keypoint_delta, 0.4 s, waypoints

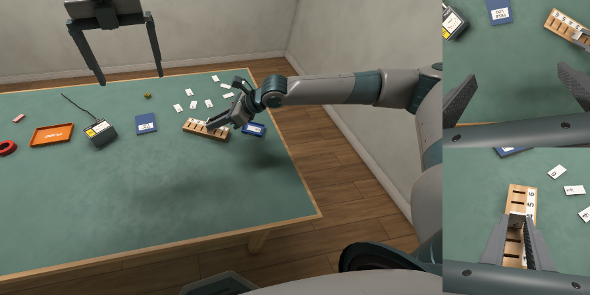R -33 517 525, -68 69 24, 33 0 94, 24. L -223 289 464, 0 100 0, 96 0 28, 128. Camera 578, 0 78 63, 100 0 0

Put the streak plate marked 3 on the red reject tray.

R494435520536530495526526484 L500500500500500500500500500
